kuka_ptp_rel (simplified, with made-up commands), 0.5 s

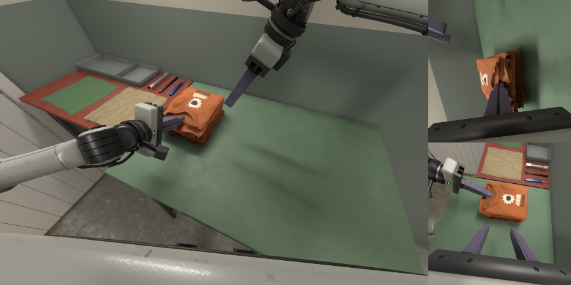R joints 108 29 -94 89 -69 71 -11, 517 -19 986, 14 40 -91, 95 -32 0, 60. L joints 44 60 -60 137 -163 61 -29, 506 155 885, 82 -28 -50, -47 16 -87, 2. Torso joints 275. Base. Head 5 52. Camera 145 6 1237, 61 5 -79, 9 -100 0

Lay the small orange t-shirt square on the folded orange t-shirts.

L: PTP_REL {A1 -0.19, A2 -0.09, A3 -0.07, A4 -0.18, A5 -0.26, A6 -0.17, A7 0.03}
L: GRIP(22.2)
